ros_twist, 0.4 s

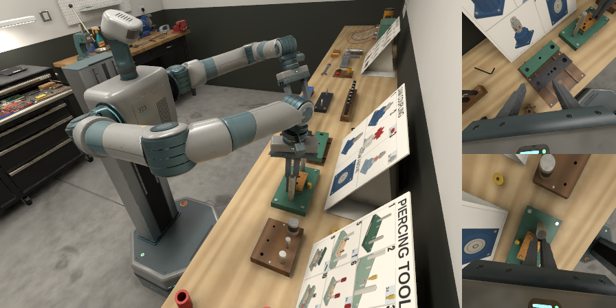R 679 -43 58, 0 0 -100, -97 -26 0, 8. L 618 328 129, 37 -27 -89, -57 -82 1, 71. Base. Camera 815 -636 629, -41 70 -59, 89 44 -10

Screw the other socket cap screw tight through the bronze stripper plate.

right_twist: {linear: {x: -0.001, y: -0.001, z: 0.000}, angular: {x: 0.00, y: 0.00, z: -0.54}}
right_gripper: {position: 0.000}
left_twist: {linear: {x: 0.000, y: 0.000, z: 0.000}, angular: {x: 0.00, y: 0.00, z: 0.00}}
left_gripper: {position: 0.071}
cmd_vel: {linear: {x: 0.000, y: 0.000}, angular: {z: 0.000}}
